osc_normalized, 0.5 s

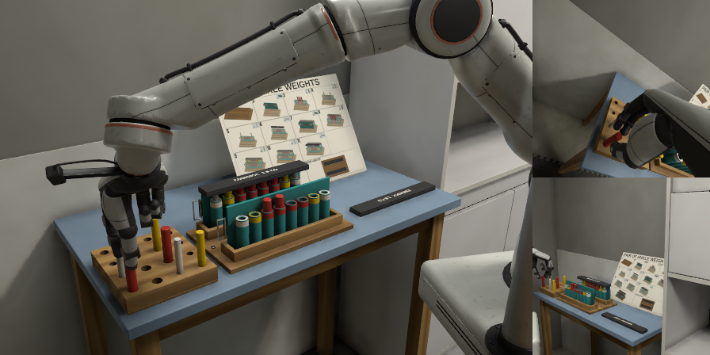R 242 695 911, 0 0 -100, 97 25 0, 23, tips 21 44 176, 34 89 178, 9 88 178, -14 57 94, -30 55 85. Base. Camera -548 593 1357, 91 -16 -38, -18 -98 -1

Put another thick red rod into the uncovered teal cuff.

[0.008, -0.002, -0.003, 0.000, 0.000, 0.000, 0.68, -0.001, 0.009, 0.000, 0.000, -0.010, 0.000, 0.000, -0.015, 0.000, 0.000, 0.000, 0.000, 0.000, 0.000, 0.000, 0.000, 0.000, 0.000]
